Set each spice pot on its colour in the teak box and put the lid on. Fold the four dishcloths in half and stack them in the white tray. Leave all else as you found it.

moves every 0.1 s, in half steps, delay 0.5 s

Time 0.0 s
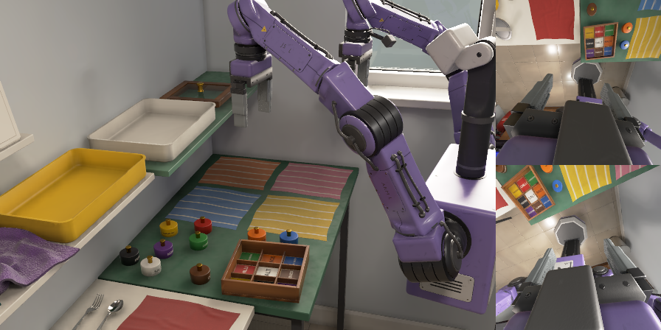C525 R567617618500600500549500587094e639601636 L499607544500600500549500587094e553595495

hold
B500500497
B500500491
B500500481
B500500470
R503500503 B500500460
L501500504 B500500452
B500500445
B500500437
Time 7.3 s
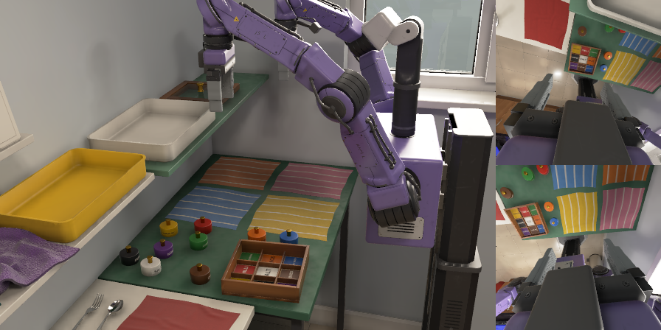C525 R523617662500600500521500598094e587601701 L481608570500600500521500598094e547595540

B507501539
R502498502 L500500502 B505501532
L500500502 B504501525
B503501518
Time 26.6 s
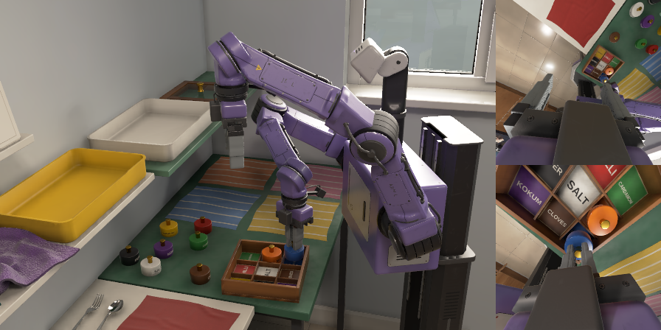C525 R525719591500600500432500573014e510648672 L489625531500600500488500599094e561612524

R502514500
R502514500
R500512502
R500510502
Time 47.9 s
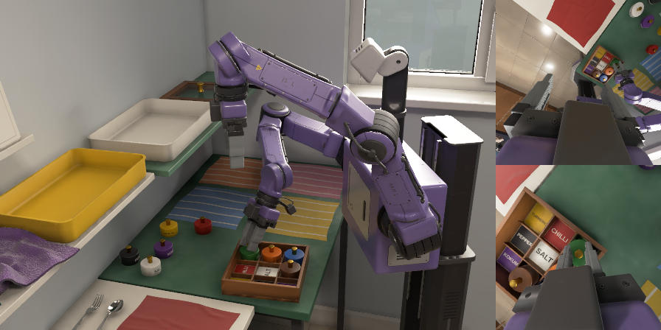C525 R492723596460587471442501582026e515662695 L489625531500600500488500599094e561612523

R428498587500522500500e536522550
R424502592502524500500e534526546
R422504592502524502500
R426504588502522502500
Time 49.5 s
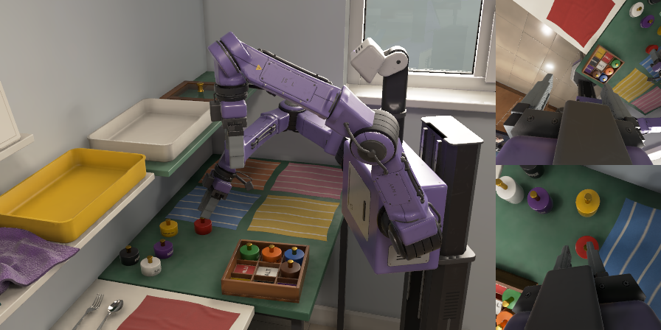C525 R457718638452587488475500597032e530666714 L489625531500600500488500599094e561612523

hold
hold
hold
R500500500500500500468
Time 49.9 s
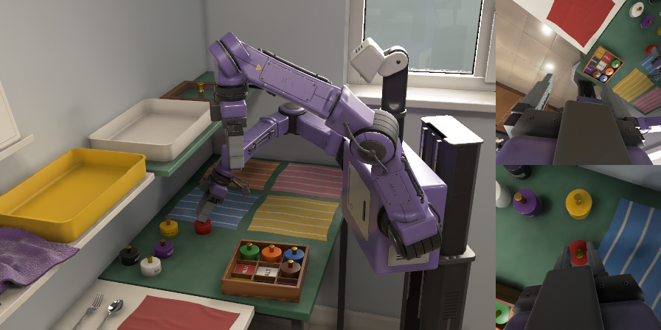C525 R454723641451586489478500598032e530669714 L489625531500600500488500599094e561612523

hold
R500500500
hold
hold
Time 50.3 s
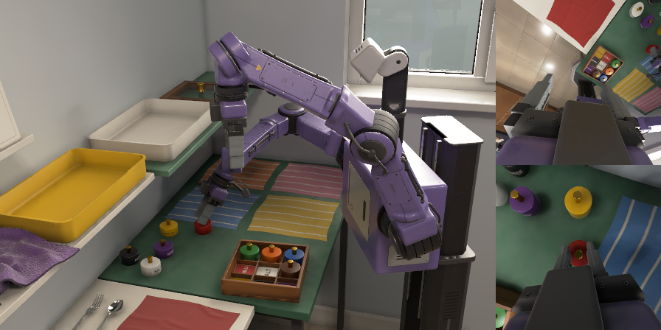C525 R454724641451586489478500598032e530669714 L489625531500600500488500599094e561612523

hold
R502490498
R503478496
R508464485500498500500
R517458472500494500500
R526456452500490500500
R538458435500486498500
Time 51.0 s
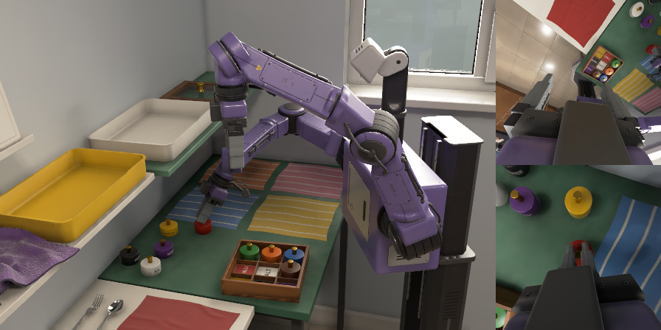C525 R454724641451586489478500598014e530669714 L489625531500600500488500599094e561612523

R545460422500484498500
R550462413500482500500e472476467
R550464411500482500500e469478463
R551464409498482500500
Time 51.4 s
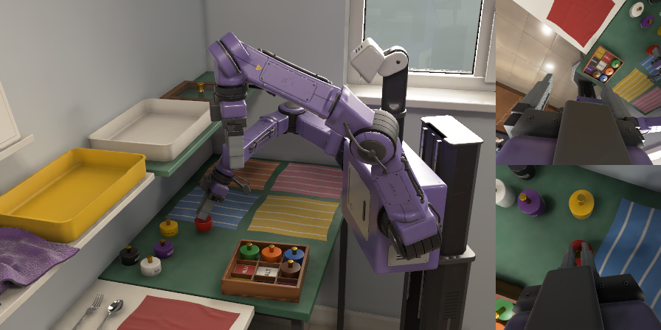C525 R455721639451586489477500597014e530667714 L489625531500600500488500599094e561612523

R551470409498482500500
R553474407498480500500
R553482405500480500500e465476446
R553488405500480498500
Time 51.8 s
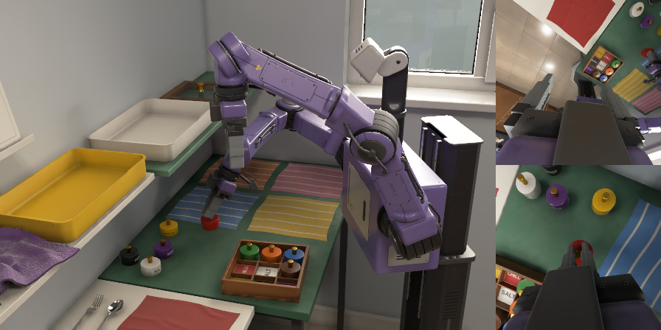C525 R462713627453587485469500595014e527663710 L489625531500600500488500599094e561612524

R551494407500480500500
R548498412500480500500
R544498418498482500500e473488443
R539500427498484500500e477490446
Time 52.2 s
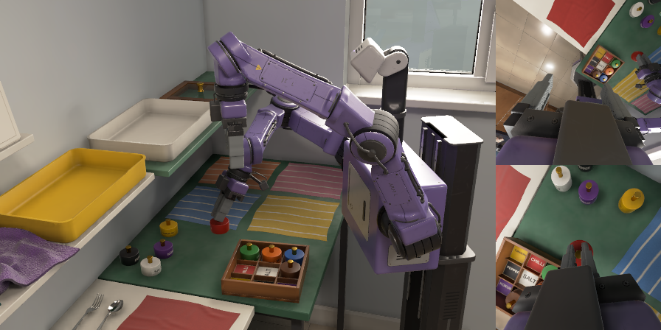C525 R471708611454586479459500591014e521658703 L489625531500600500488500599094e561612523

R535504437498486500500e480496452
R530510446500488500500e481502458
R523516459e484506468
R517522472500494500500e487508475
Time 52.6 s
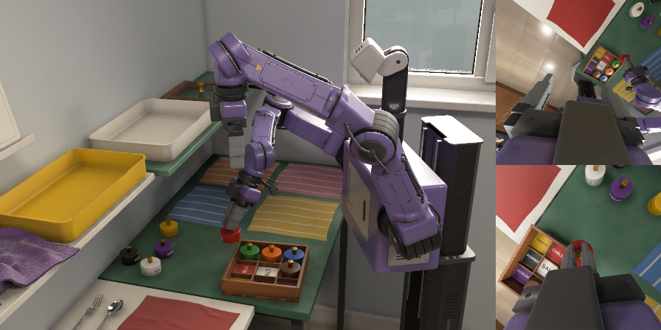C525 R479706596457587475448500586014e516654692 L489625531500600500488500599094e561612523

R508522485
R503520494
R502514498
hold
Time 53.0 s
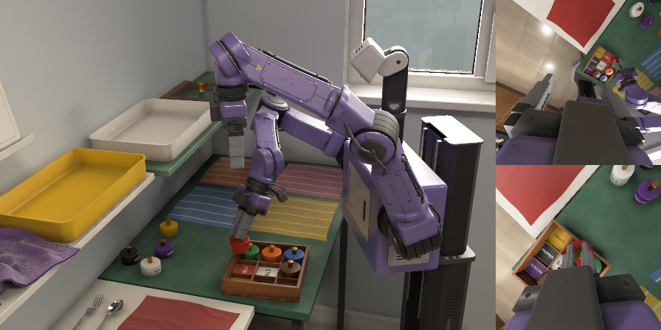C525 R485707585459587471442500581014e512653684 L489625531500600500488500599094e561612523

hold
hold
hold
R500504502
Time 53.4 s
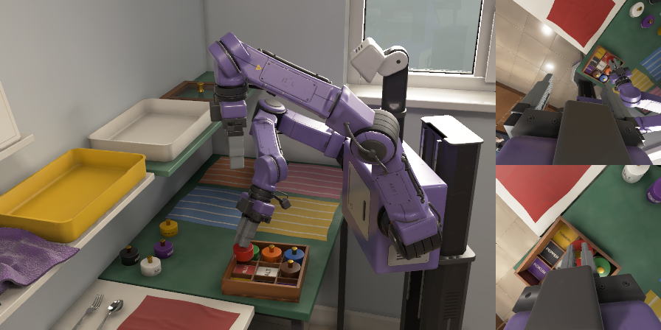C525 R488710580460587470439500579014e510654681 L489625531500600500488500599094e561612523

R500508500
R500514500
R500514500
R500514500
R502514502
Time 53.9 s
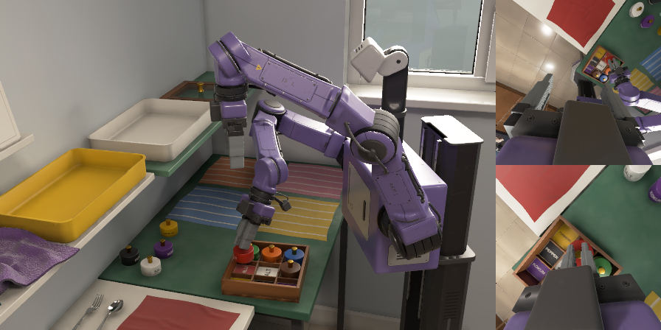C525 R488712580460587470439500579014e510654680 L489625531500600500488500599094e561612523

R502514502
R502514502
R500514500
R500514500
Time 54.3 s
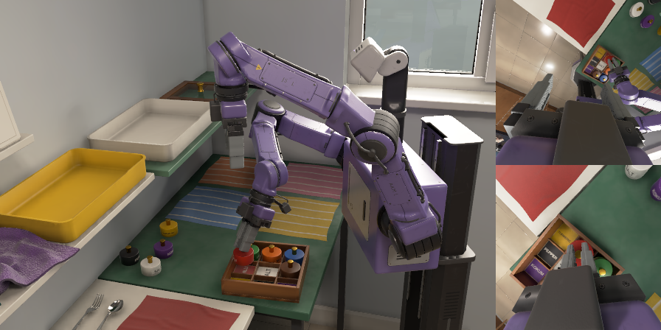C525 R488714580460587470439500579014e510655680 L489625531500600500488500599094e561612523

R500514500
R500514500500498500500
R500514500
R500514500
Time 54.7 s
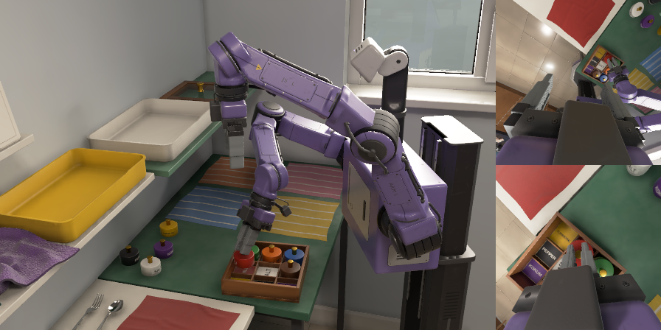C525 R488716580460587470439500579014e509656680 L489625531500600500488500599094e561612523

R500514500e496514500
R502514500
R502514502
R500514502
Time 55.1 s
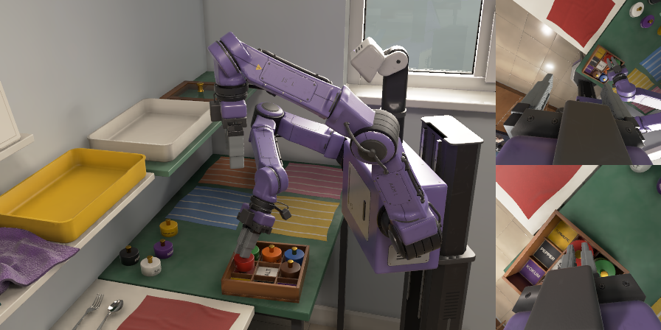C525 R488718580460587469439500579014e509657680 L489625531500600500488500599094e561612523

R500512500
R500510500
R500500500
hold
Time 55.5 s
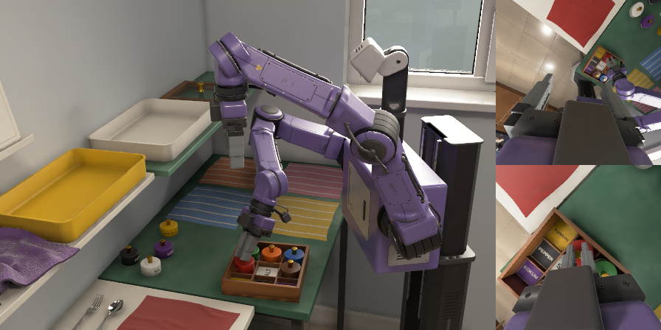C525 R488721580461587469438500579014e508659680 L489625531500600500488500599094e561612523

hold
hold
hold
hold
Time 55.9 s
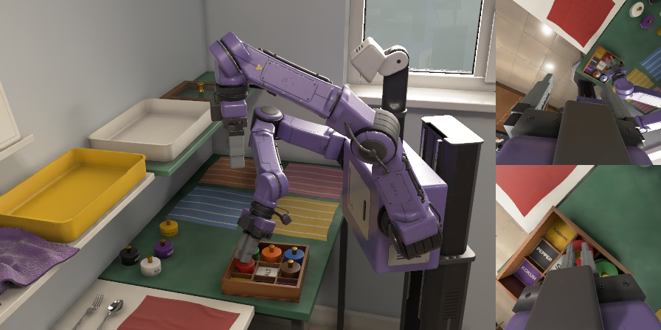C525 R488722580460586469438500579014e508660680 L489625531500600500488500599094e561612523

R500500500500500500511
hold
hold
hold
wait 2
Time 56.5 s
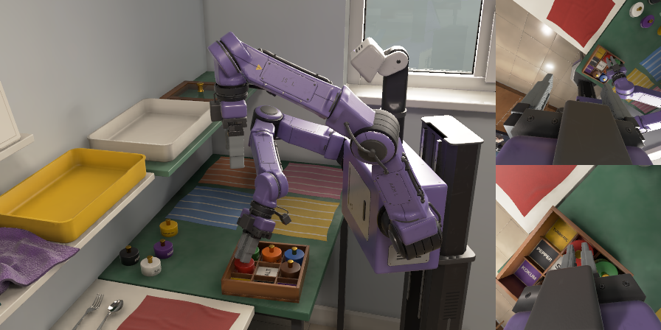C525 R488722580461587469438500579014e508660680 L489625531500600500488500599094e561612523

R500488500
R498476502500502500500
R492462515498506500500
R482460532498510502503
R467466556498518502500e522490548
R453478576497526504500e525500559
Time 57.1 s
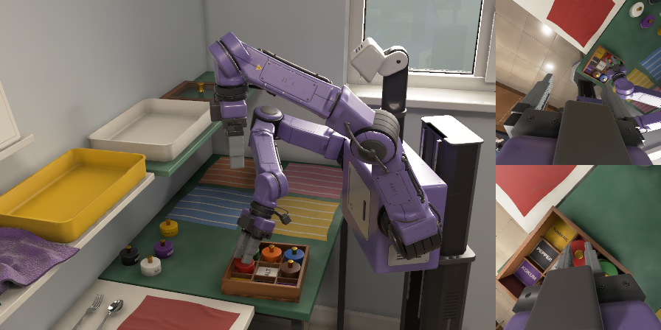C525 R488723580461587469438500579025e508660680 L489625531500600500488500599094e561612523

R443490594497532506500e530508567
R436498602497534508503e535510570
R428504603497534506500e534516566
R424504602499532506500e531520559
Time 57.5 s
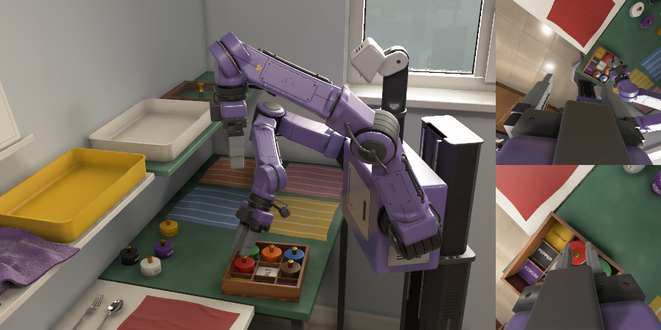C525 R486717583459586470441500581028e510657682 L489625531500600500488500599094e561612523

R417508597498528504500
R414508591500524504500
R408510586500520502500
R405510580500516502500
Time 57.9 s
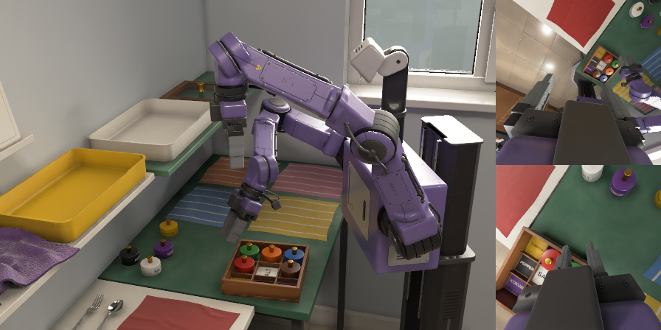C525 R476715599451584476457500590031e515657693 L489625531500600500488500599094e561612523

R406510574500514502500e508520515
R412510569500512502500e503522510
R419510562500510500500
R424508555500510500500
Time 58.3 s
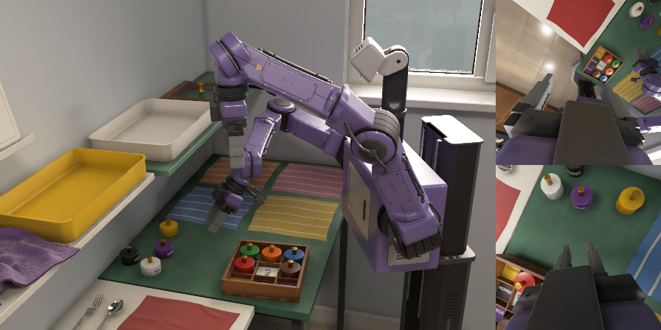C525 R462716615446582483472501596031e520661702 L489625531500600500488500599094e561612523

R431508549500508500500
R439510544500508502500
R448514535500506502500
R453518528500506502500
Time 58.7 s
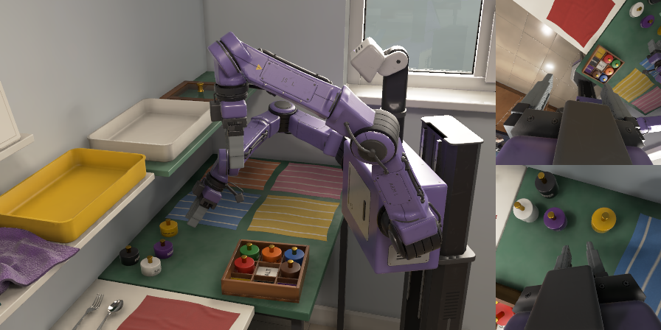C525 R447718627444582488479500598031e521664705 L489625531500600500488500599094e561612523

R462520519
R469520512
R478518505
R484516502
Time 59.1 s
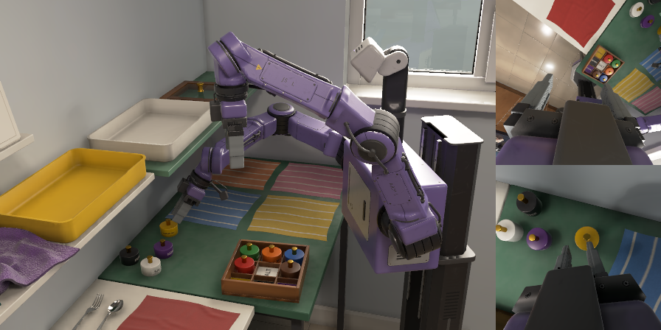C525 R435720636444582491484501599031e521666704 L489625531500600500488500599094e561612523

hold
hold
hold
R500500500500500500468
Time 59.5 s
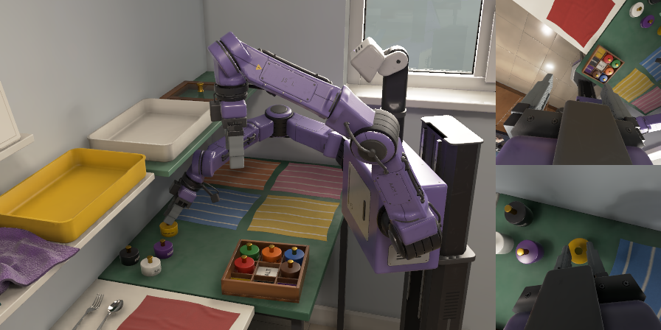C525 R429723639443582492486500599031e519667703 L489625531500600500488500599094e561612523

hold
hold
hold
hold
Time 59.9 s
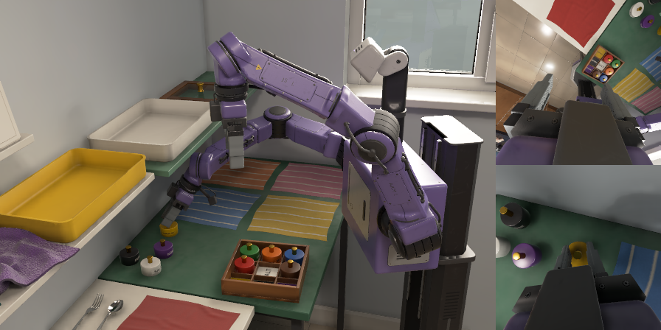C525 R427725639443582492486500599031e518668702 L489625531500600500488500599094e561612523

hold
R502490498
R505480493e500500500
R518472480500498500500
R532474466500494500500
R548476448500490500500
R559480435500486500500
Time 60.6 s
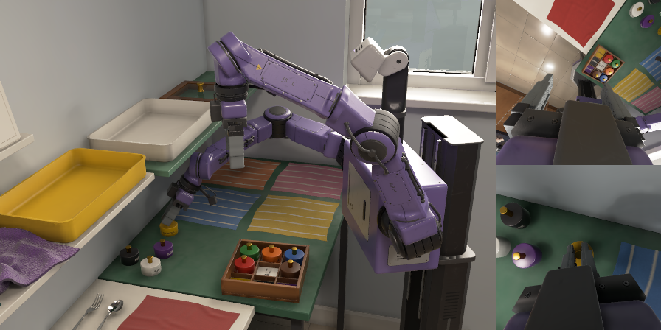C525 R427725639443582492486500599014e518668702 L489625531500600500488500599094e561612523

R567482423500484500500
R571482419500484500500e495490491
R574482414500482500500
R572478413500482500500
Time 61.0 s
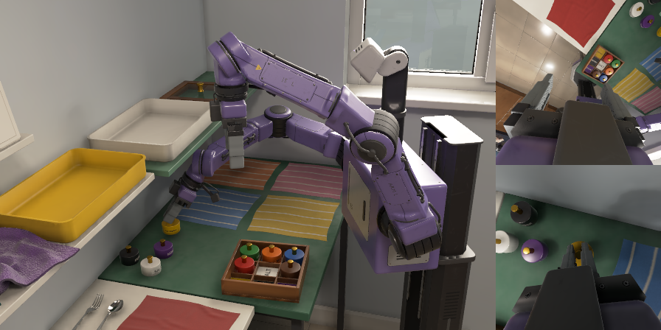C525 R430721636443582491484500599014e518667702 L489625531500600500488500599094e561612523

R572474413500480500500
R570470413500480500500
R568468411500480500500e484478466
R566466411500478500500e483478460
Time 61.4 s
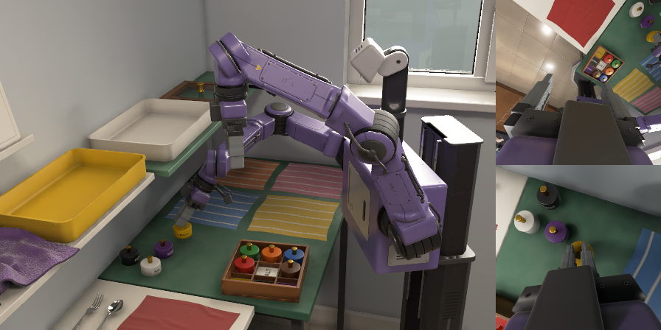C525 R442718623444582486476500597014e518664701 L489625531500600500488500599094e561612523

R564468410500478498500e481482456
R564472410500476498500e482480452
R565478406500476500500e480484448
R565486406500476500500
